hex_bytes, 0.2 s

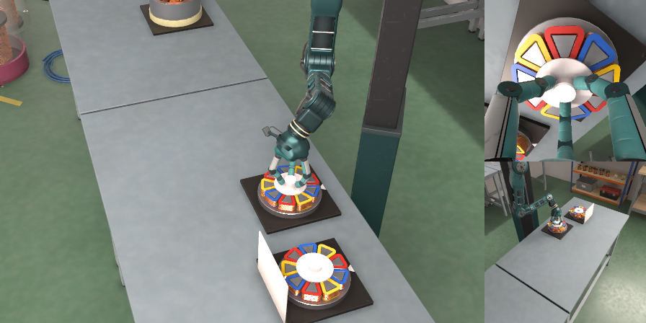R 141 1219 1325, -1 100 -4, 95 2 32, 33, tips 0 -24 152, 19 11 152, -24 14 153. Base. Camera 1296, 0 66 75, 100 0 0

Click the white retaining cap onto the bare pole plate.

7FA8017EF800800800C348007DD80781480E8037E9814806800800800
